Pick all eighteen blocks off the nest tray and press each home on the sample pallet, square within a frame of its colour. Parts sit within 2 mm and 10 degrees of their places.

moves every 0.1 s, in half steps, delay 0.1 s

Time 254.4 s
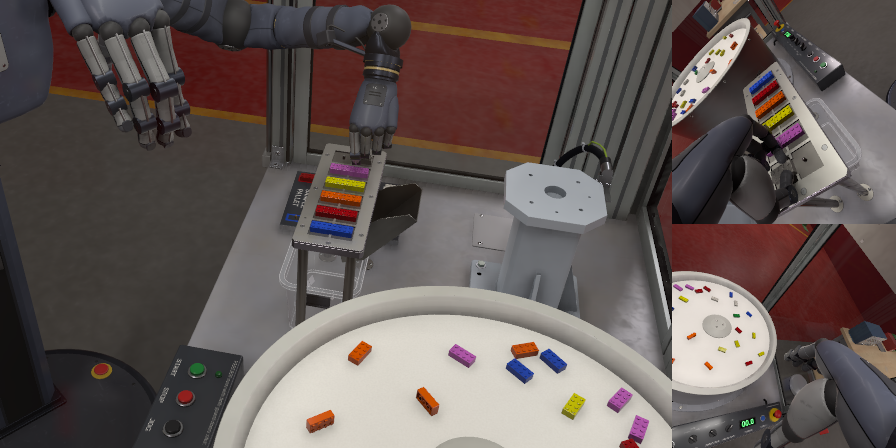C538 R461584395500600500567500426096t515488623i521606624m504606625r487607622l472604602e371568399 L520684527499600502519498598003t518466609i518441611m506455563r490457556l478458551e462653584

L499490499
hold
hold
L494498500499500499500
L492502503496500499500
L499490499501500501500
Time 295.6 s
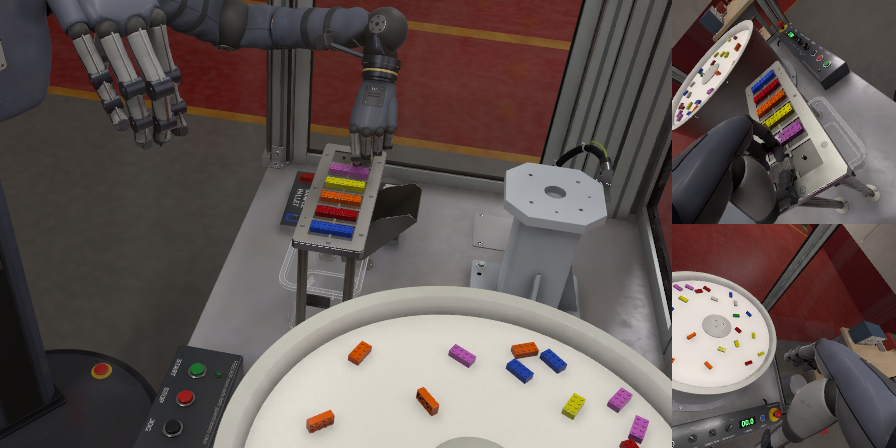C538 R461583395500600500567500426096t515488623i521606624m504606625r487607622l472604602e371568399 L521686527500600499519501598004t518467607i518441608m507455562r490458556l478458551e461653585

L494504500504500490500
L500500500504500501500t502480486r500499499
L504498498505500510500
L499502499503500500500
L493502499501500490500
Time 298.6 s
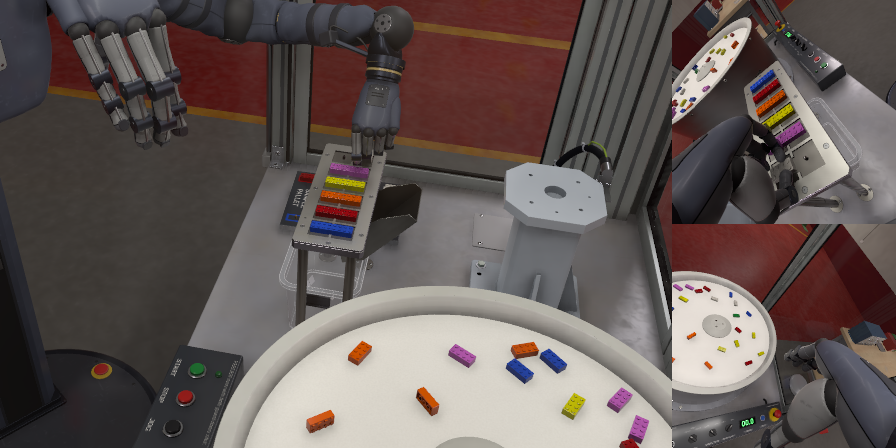C538 R461584395500600500567500426096t515488623i521606624m504606625r487607622l472604602e371568399 L521685527499600502519499598004t518466607i519441608m507455562r490457556l478458551e462651586

L504492498502500507500
L497496500500500497500
L492498500498500490500
L500494500500500503500
L504492498502500510500e521480497
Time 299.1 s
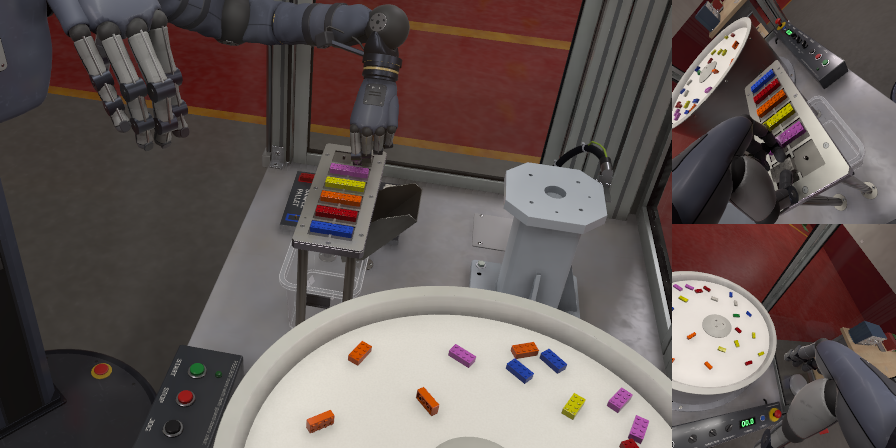C538 R461584395500600500567500426096t515488623i521606624m504606625r487607622l472604602e371568399 L521685527502600501519499598004t518466607i518441608m507455562r490457556l478458551e461651586

L497496500501500499500
L492498500498500490500
L500494500500500500500
L504492498500500508500
L497494500500500500500
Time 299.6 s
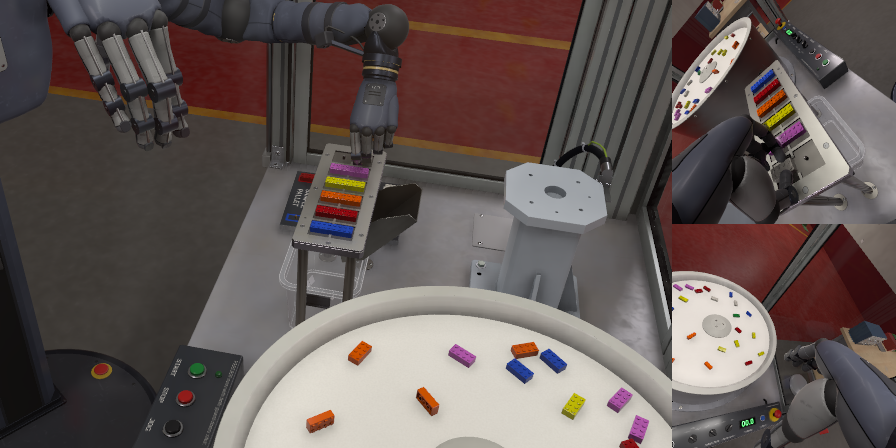C538 R461584395500600500567500426096t515488623i521606624m504606625r487607622l472604602e371568399 L521684526500600502519498598004t518467607i518441608m507455562r490457556l478458551e462650587

L492496500498500490500
L499494499500500500500
L504492498500500508500
L497494500500500500500
L490496502499500489500
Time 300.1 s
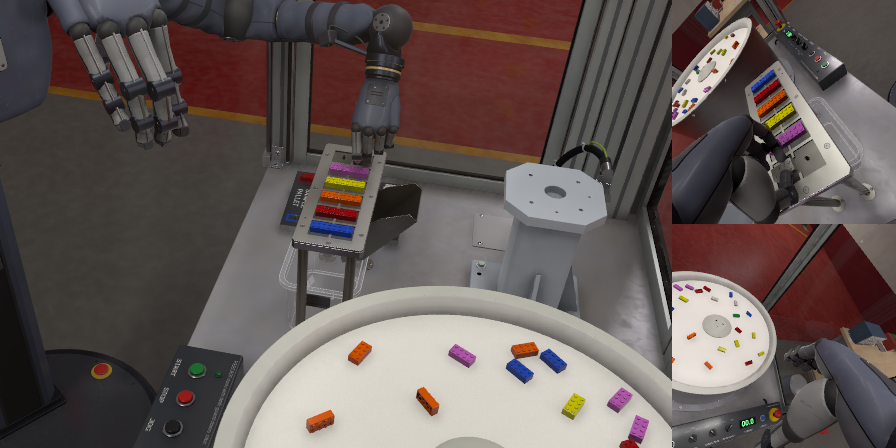C538 R461583395500600500567500426096t515488623i521606624m504606625r487607622l472604602e371568399 L521684526498600502519499598004t518467607i519441608m507455562r490457556l478458551e463649586

L494494500500500494500
L500492500500500503500
L500492500500500506500
hold
hold
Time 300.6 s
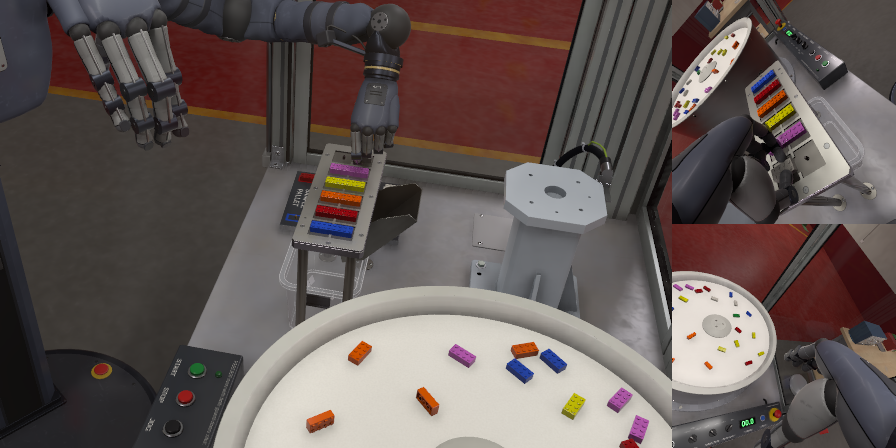C538 R461584395500600500567500426096t515488623i521606624m504606625r487607622l472604602e371568399 L521684527500600501519499598004t518467607i519441608m507455562r490457556l478458551e462650587

L497498500
hold
L497502500t502485492i503514493
hold
Lt502484491i503514492
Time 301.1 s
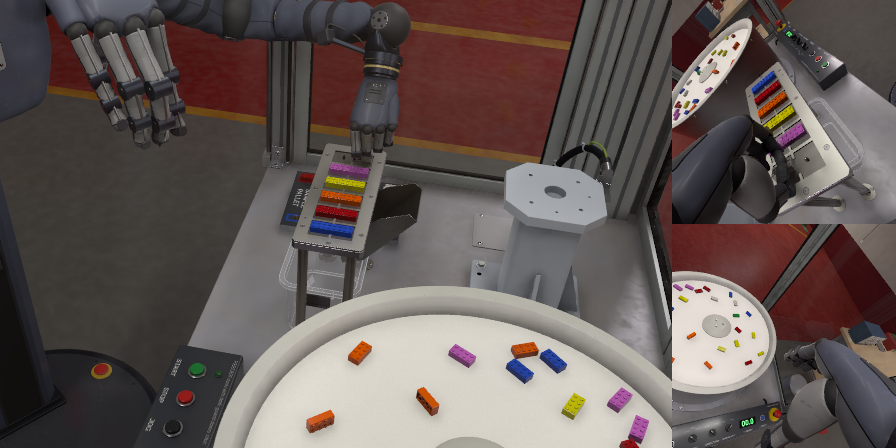C538 R460583395500600500567500426096t515488623i521606624m504606625r487607622l472604602e371568399 L521684527500600501519499598000t518459603i520449604m507455562r490457556l478458551e462650587

Lt502482489i503515490
Li504516489
L500500500
Lt503483487
hold
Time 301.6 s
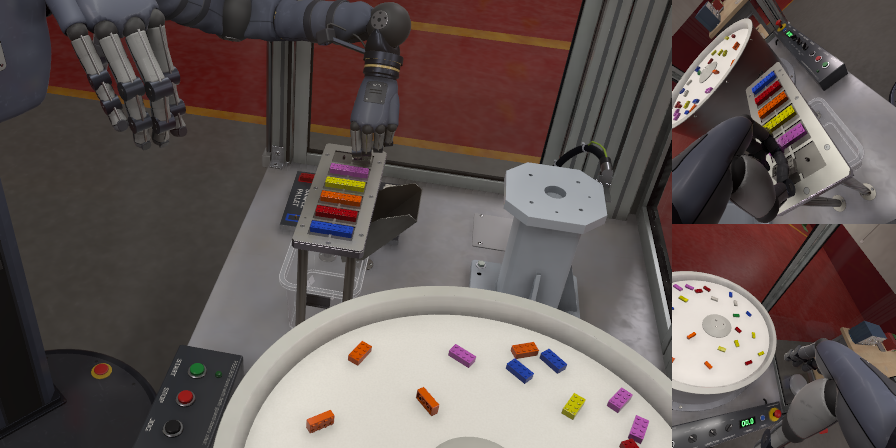C538 R461583395500600500567500426096t515488623i521606624m504606625r487607622l472604602e371568399 L521683527500600501519499598000t518459605i520449606m507455562r490457556l478458551e462649587

Li504515488
hold
Lt502489490i503509492m500500502r500501501l500500501
Lt500502497i500496499m500503504r500502504l501502503
Lt499513501i498484502m499501509r500502508l501503505
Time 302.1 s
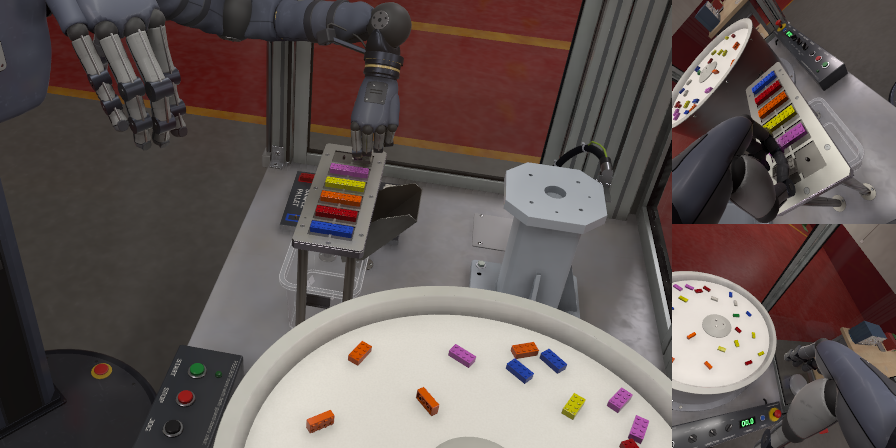C538 R461584395500600500567500426096t515488623i521606624m504606625r487607622l472604602e371568399 L521684526500600502519499598000t518459604i520449605m507455563r490457556l478458551e462649587

Lt499515503i498482504m500501506r500501505l501502506
hold
Lt500504501m500500504r500500502l500500503
Li499500500
Lt500499500i500501500r500500502
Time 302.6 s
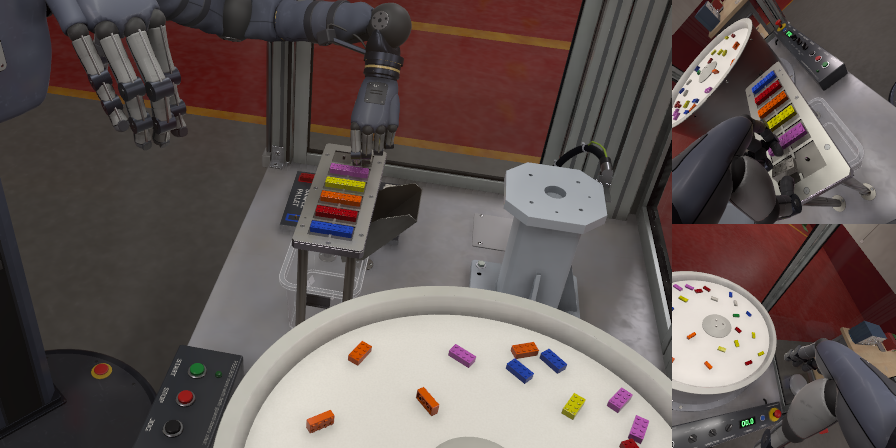C538 R461583395500600500567500426096t515488623i521606624m504606625r487607622l472604602e371568399 L521684526500600502519499598015t517474606i518431608m507457571r490459563l479461558e462650587

L500502500i500502500r500500502
L500506500t500499500
L499512501494500500500
L499514501486500501500t500499500i500501500
L500510503487500502500
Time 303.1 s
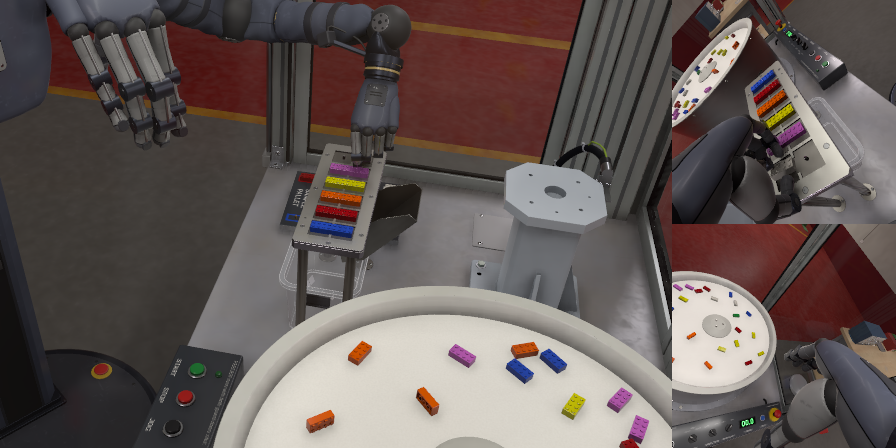C538 R461584395500600500567500426096t515488623i521606624m504606625r487607622l472604602e371568399 L521685526500600500519500598013t517473606i518433608m506457574r490459566l479461559e462650586

L500510503i500501500
Lt500499500i500502500
hold
Li500503500
hold
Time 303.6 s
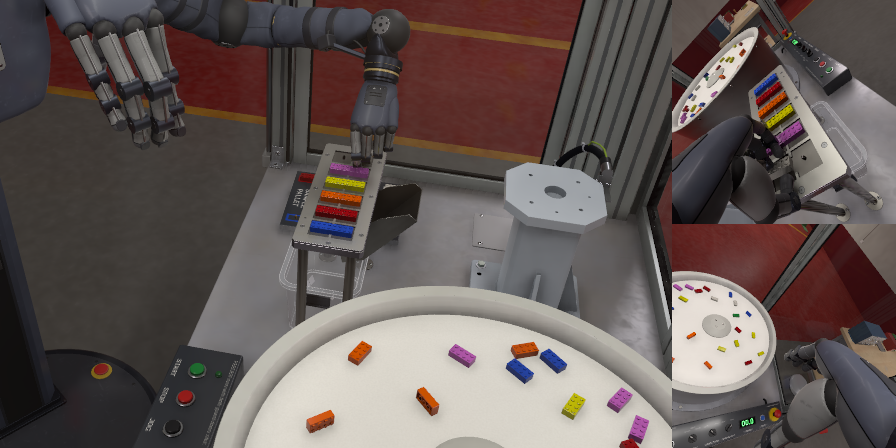C538 R460583395500600500567500426096t515488623i521606624m504606625r487607622l472604602e371568399 L521686526499600494519506598011t517471606i517434608m506457574r490459566l479461559e460652586

Lt500498500i500503500
Lt500496500i501505500
hold
Lt500497500i501505500
Li501505500
Lt500498500i500505500
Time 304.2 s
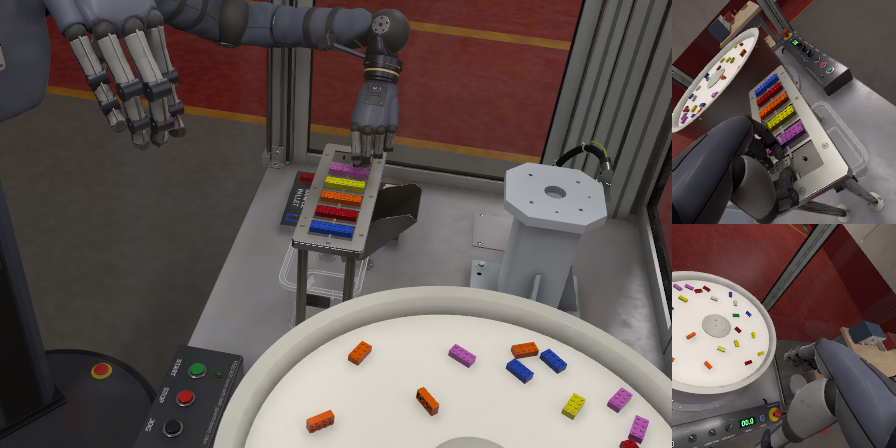C538 R460583395500600500567500426096t515488623i521606624m504606625r487607622l472604602e371568399 L521686526499600493519507598005t518467606i518437608m506457574r490459566l479461559e461652586

Lt500501499i500502499
Lt500499499i500504498m500500499r500500499l500499499
Lm500500498r500500498
Lt501498499m500500498l500499498
Lm500500498r500500498
